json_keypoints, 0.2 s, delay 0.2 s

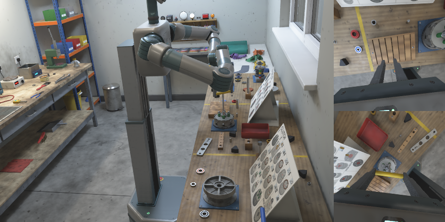R 448 -29 243, 0 2 -100, -89 -46 -1, 99. L 378 243 129, 0 0 -100, 1 -100 0, 29. Base. Camera 544 -1889 953, -22 89 -40, 98 20 -10
{"right": {"points": [448.4, -31.2, 363.4, 501.2, -1.8, 243.7, 395.4, -57.0, 243.0]}, "left": {"points": [378.2, 243.3, 249.0, 378.4, 218.5, 129.0, 378.0, 268.0, 129.0]}, "base": [0.0, 0.0, 0.000]}

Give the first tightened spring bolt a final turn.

{"right": {"points": [458.2, -21.3, 386.6, 497.0, 17.2, 266.8, 417.8, -56.8, 266.4]}, "left": {"points": [378.2, 243.3, 249.0, 378.5, 218.6, 129.0, 378.0, 268.1, 129.0]}}
